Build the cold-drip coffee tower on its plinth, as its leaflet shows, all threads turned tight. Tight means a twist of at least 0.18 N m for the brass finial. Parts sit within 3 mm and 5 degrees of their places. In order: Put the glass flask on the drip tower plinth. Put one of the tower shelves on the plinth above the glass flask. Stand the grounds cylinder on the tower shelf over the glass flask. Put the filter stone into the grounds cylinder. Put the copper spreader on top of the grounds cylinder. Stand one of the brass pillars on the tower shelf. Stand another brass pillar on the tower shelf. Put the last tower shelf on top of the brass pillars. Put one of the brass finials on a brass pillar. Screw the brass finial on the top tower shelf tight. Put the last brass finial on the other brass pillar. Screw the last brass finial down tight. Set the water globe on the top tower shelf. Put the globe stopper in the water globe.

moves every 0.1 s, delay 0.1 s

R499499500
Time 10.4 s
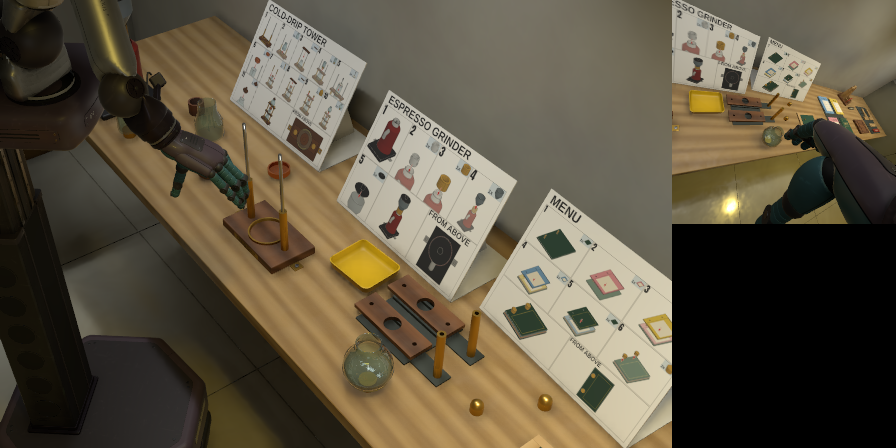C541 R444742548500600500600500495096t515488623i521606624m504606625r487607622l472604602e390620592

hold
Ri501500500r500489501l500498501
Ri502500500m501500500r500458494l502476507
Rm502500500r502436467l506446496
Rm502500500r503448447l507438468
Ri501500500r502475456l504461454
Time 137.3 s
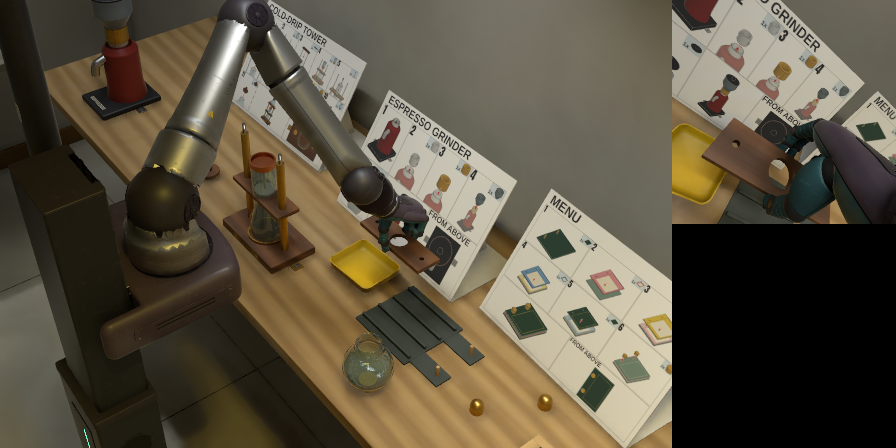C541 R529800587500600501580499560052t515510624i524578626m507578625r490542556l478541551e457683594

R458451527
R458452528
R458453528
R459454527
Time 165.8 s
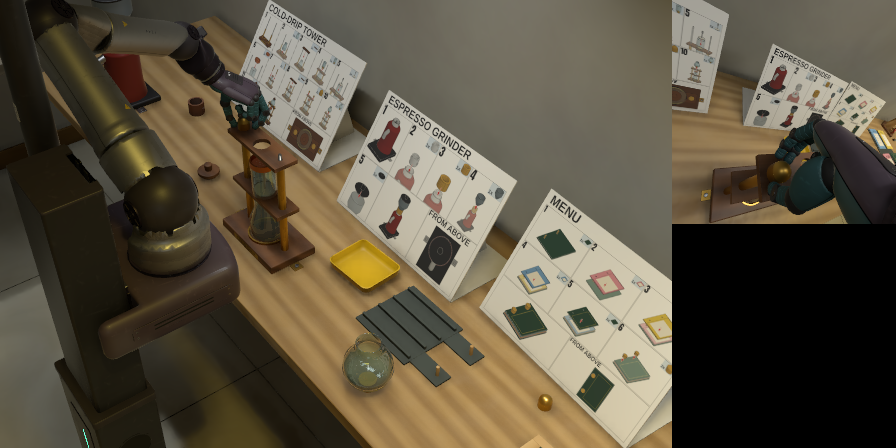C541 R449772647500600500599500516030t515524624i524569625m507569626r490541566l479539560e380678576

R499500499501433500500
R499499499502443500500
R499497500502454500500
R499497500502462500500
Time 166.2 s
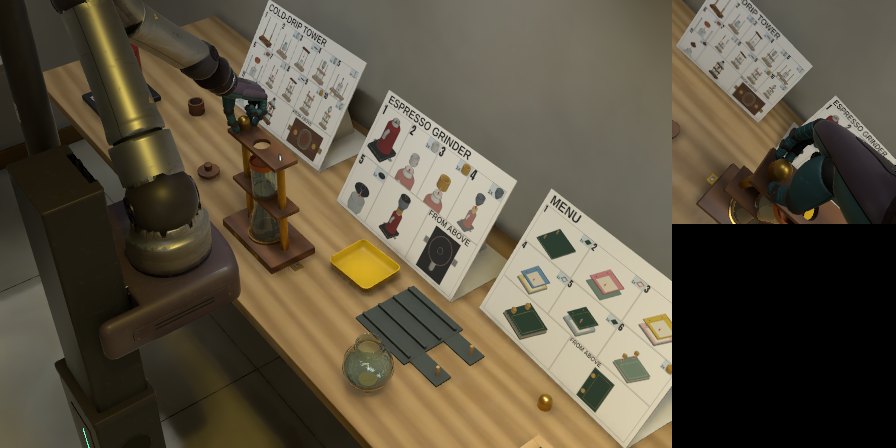C541 R448773647500600499564501577030t515524624i524569625m507569626r490541566l479539560e400659571

R499498500501466500500
R500498499501468500500
R500497499501470500500
R500497499501471501500
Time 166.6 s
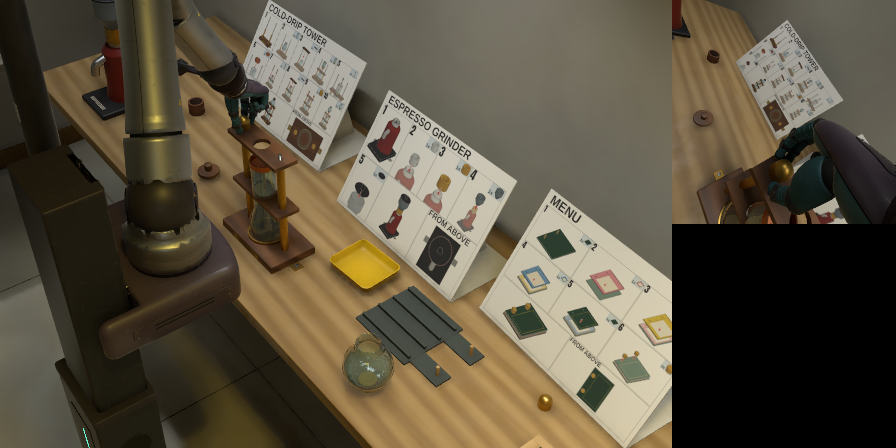C541 R448773647501600499529501596030t515524624i524569625m507569626r490541566l479539560e424652569

R500497499501472501500
R500497499501471501500
R500498499501470501500
R500497500501470501500e587528480
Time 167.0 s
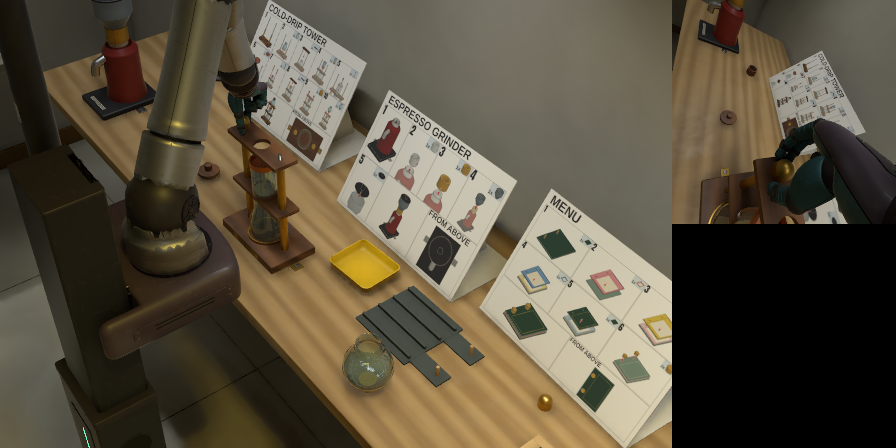C541 R448773647501600499496501600030t515524624i524569625m507569626r490541566l479539560e450652565

R501496500501470501500e581534480
R500497500500463501500e584549480
R499498499500452501500
R501497499500442501500
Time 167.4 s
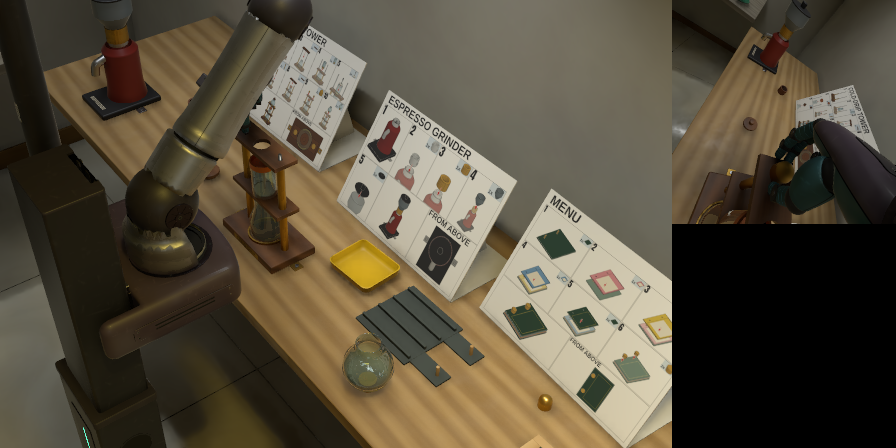C541 R447773647502600499464501593030t515524624i524569625m507569626r490541566l479539560e477662559

R502496499501436501500
R502497499501434502500
R500499498500432501500
R500500497499431501500
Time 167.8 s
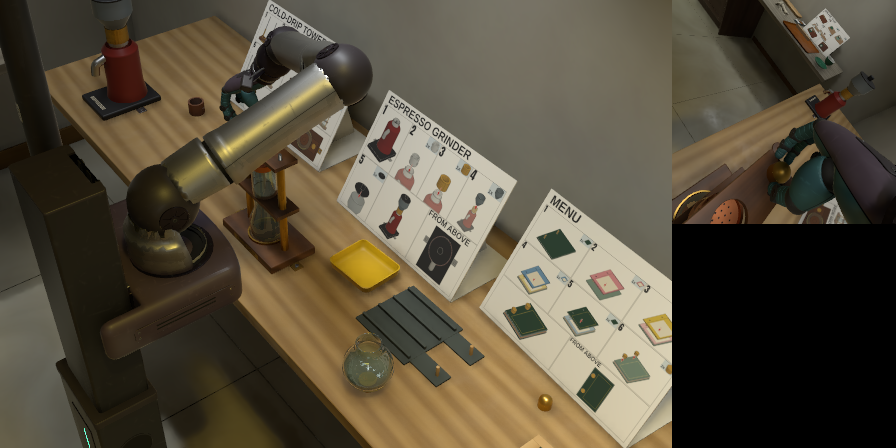C541 R448772647501600501409501541030t515524624i524569625m507569626r490541566l479539560e501689559

R500500497499431500500
R500500497498431500500
R499500497498432500500
R499499497498435499500e460516550
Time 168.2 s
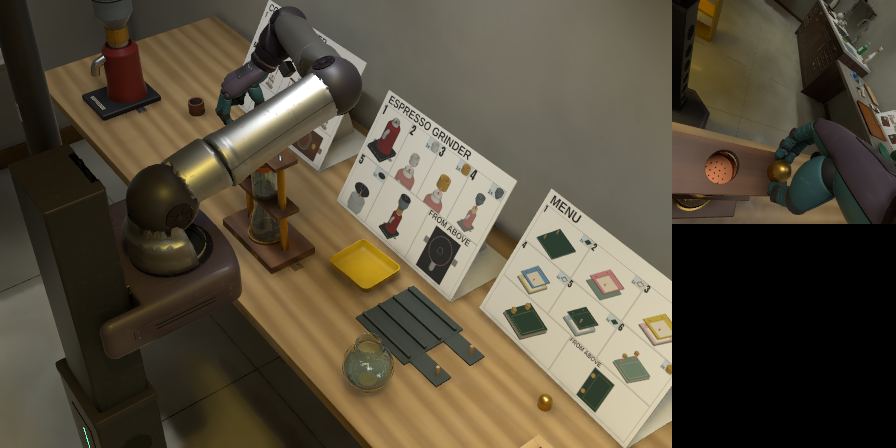C541 R448772647500600502407501464030t515524624i524569625m507569626r490541566l479539560e497704574

R499499497498443499500
R500499497499456499500
R500499497499473499500
hold
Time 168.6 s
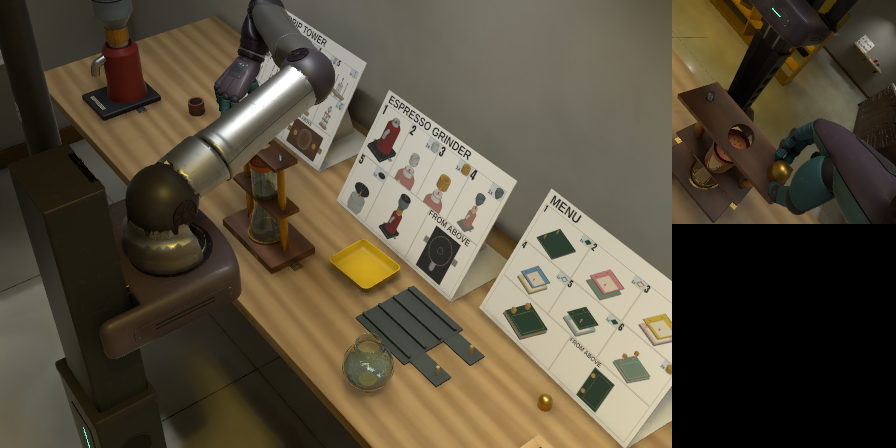C541 R448772647500600501445501417030t515524624i524569625m507569626r490541566l479539560e486708587

hold
hold
hold
Rt500505500i500495500m500494500
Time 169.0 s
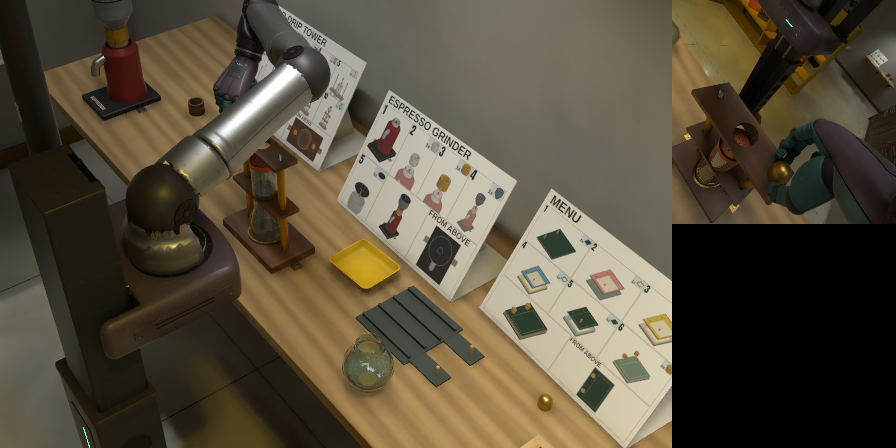C541 R448772647500600501451501413030t515524624i524569625m507569626r490541566l479539560e484708589

hold
Rt500505500m500494500
Rt500499500i500495500m500494500
Ri500495500m500497499
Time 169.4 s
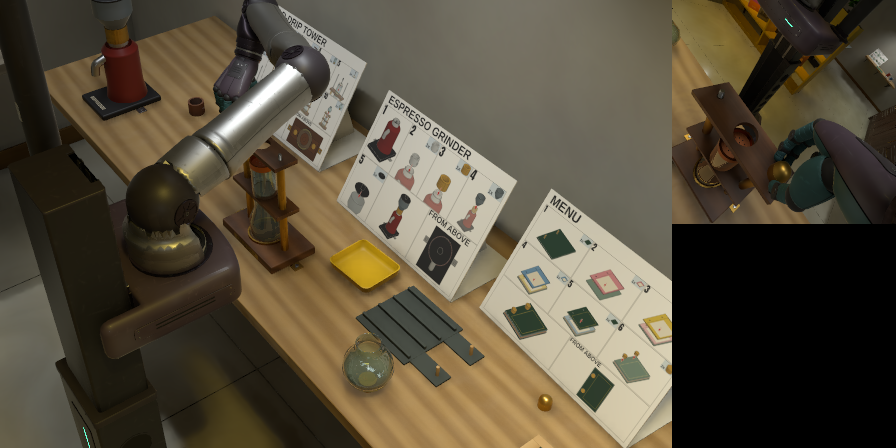C541 R448772647500600501450501413022t515527625i524564625m507564626r490541566l479539560e483708589

Ri500495500m499499499
Rt500503499i499500500m499497499
Rt501510498i499498499m499495499r500500499l500500499
Rt501514497i499496498m500493498r500500497l501500497
Ri499494498
